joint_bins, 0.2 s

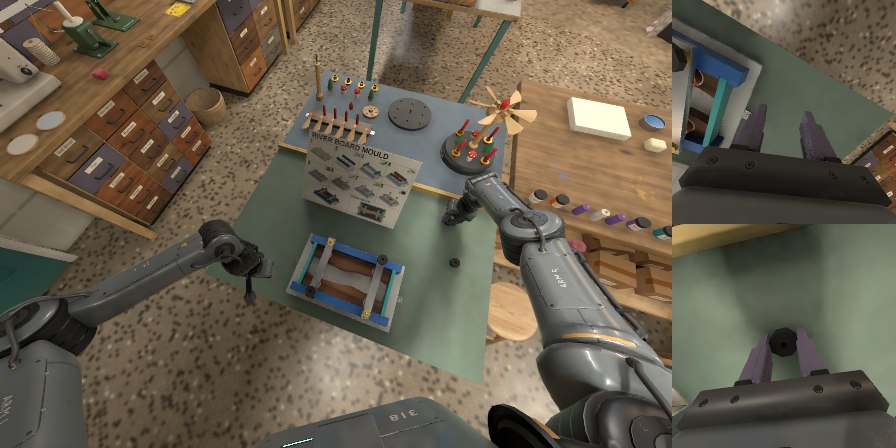R joints 59 36 -113 23 -48 24 -57, 496 -558 840, 0 0 -100, -53 -85 0, 35. L joints 63 41 -92 102 -74 -23 134, 400 194 952, 0 0 -100, 26 97 0, 46. Torso joints 597. Base. Head -12 67. Camera 217 -12 1705, 38 -8 -92, -20 -98 0

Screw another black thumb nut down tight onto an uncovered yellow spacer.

127 127 128 126 128 129 127 0 128 128 128 128 128 128 128 126 128 128 128 128 128 128
